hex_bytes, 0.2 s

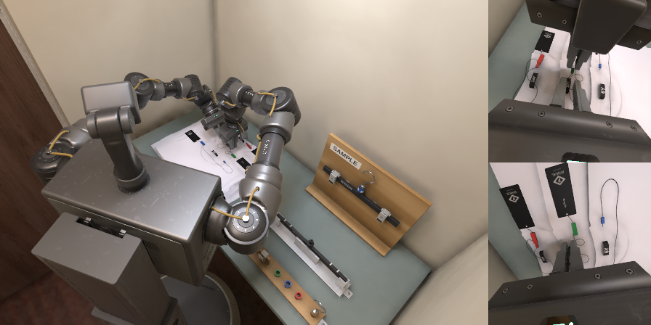R -15 950 885, 0 100 0, -76 -1 -66, 5. L -46 955 923, 50 65 -58, -76 0 -65, 14. Base. Camera 1005, 2 77 64, 100 -3 0

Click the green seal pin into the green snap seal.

800800800800800800FFF80A8028618008C47F4DF6800800800
